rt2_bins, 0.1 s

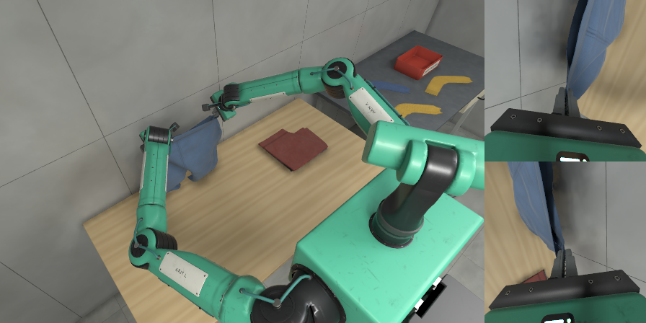R 870 -149 426, 61 1 -79, 79 -1 61, 3. L 878 160 406, 62 0 -79, -79 1 -62, 4. Base. Camera 7 396 1287, 51 -41 -76, -63 -78 -1

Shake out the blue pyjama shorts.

0 118 128 117 128 130 128 245 119 128 116 128 131 129 243 128 128 128
